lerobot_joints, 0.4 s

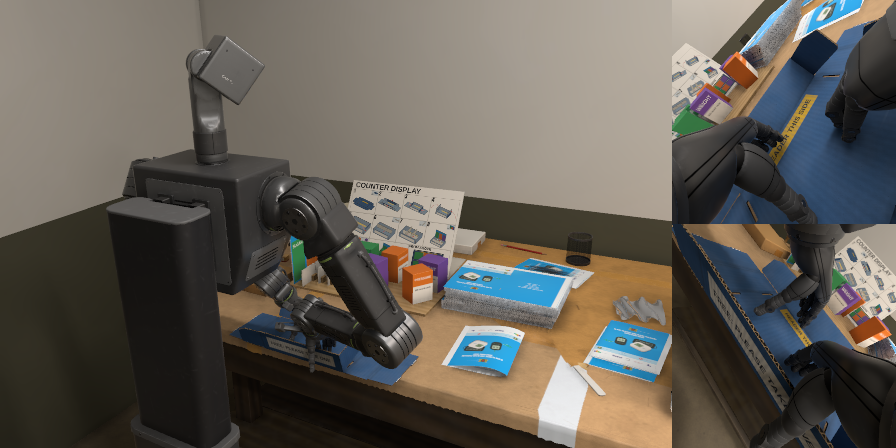R joints 11 32 -71 111 -10 -64 61, 323 -40 815, -2 -1 -100, 95 32 -2, 81, tips 13 -10 103, 18 89 104, 3 89 104, -11 90 102, -24 88 85. L joints 59 30 -115 102 7 -51 89, 407 44 828, -1 0 -100, -90 44 1, 81, tips 12 9 103, 17 -89 104, 3 -91 105, -11 -91 102, -24 -88 86. Torso joints 859. Base. Camera -857 -834 1672, 81 49 -33, 51 -86 -3
{"right_j1.pos": 11.3, "right_j2.pos": 31.8, "right_j3.pos": -71.0, "right_j4.pos": 110.7, "right_j5.pos": -10.0, "right_j6.pos": -63.9, "right_j7.pos": 60.6, "right_grip.pos": 100, "right_thumb_x.pos": 12.8, "right_thumb_y.pos": -9.6, "right_thumb_z.pos": 103.3, "right_index_x.pos": 17.5, "right_index_y.pos": 89.4, "right_index_z.pos": 104.1, "right_middle_x.pos": 3.1, "right_middle_y.pos": 89.0, "right_middle_z.pos": 104.4, "right_ring_x.pos": -10.5, "right_ring_y.pos": 90.4, "right_ring_z.pos": 101.9, "right_little_x.pos": -23.9, "right_little_y.pos": 88.4, "right_little_z.pos": 85.4, "left_j1.pos": 59.2, "left_j2.pos": 30.1, "left_j3.pos": -115.4, "left_j4.pos": 102.2, "left_j5.pos": 6.9, "left_j6.pos": -51.1, "left_j7.pos": 88.9, "left_grip.pos": 100, "left_thumb_x.pos": 12.4, "left_thumb_y.pos": 9.3, "left_thumb_z.pos": 103.3, "left_index_x.pos": 17.3, "left_index_y.pos": -89.0, "left_index_z.pos": 104.2, "left_middle_x.pos": 3.3, "left_middle_y.pos": -90.5, "left_middle_z.pos": 104.7, "left_ring_x.pos": -10.6, "left_ring_y.pos": -90.5, "left_ring_z.pos": 101.9, "left_little_x.pos": -23.6, "left_little_y.pos": -87.8, "left_little_z.pos": 85.8, "t1.pos": 858.6, "forward.pos": 0.0, "left.pos": 0.0, "turn_left.pos": 0.0}

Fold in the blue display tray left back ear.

{"right_j1.pos": 11.8, "right_j2.pos": 31.4, "right_j3.pos": -71.0, "right_j4.pos": 109.4, "right_j5.pos": -8.2, "right_j6.pos": -63.8, "right_j7.pos": 60.0, "right_grip.pos": 100, "right_thumb_x.pos": 12.9, "right_thumb_y.pos": -10.0, "right_thumb_z.pos": 103.4, "right_index_x.pos": 17.4, "right_index_y.pos": 89.5, "right_index_z.pos": 104.3, "right_middle_x.pos": 4.1, "right_middle_y.pos": 90.1, "right_middle_z.pos": 106.5, "right_ring_x.pos": -10.5, "right_ring_y.pos": 90.4, "right_ring_z.pos": 101.9, "right_little_x.pos": -23.8, "right_little_y.pos": 88.5, "right_little_z.pos": 85.6, "left_j1.pos": 73.9, "left_j2.pos": 36.4, "left_j3.pos": -113.0, "left_j4.pos": 110.5, "left_j5.pos": 36.9, "left_j6.pos": -57.8, "left_j7.pos": 79.7, "left_grip.pos": 100, "left_thumb_x.pos": 12.4, "left_thumb_y.pos": 10.3, "left_thumb_z.pos": 103.3, "left_index_x.pos": 17.3, "left_index_y.pos": -88.2, "left_index_z.pos": 104.8, "left_middle_x.pos": 3.4, "left_middle_y.pos": -89.9, "left_middle_z.pos": 104.9, "left_ring_x.pos": -10.6, "left_ring_y.pos": -90.0, "left_ring_z.pos": 102.5, "left_little_x.pos": -23.6, "left_little_y.pos": -87.9, "left_little_z.pos": 85.9, "t1.pos": 858.3, "forward.pos": 0.0, "left.pos": 0.1, "turn_left.pos": 0.0}
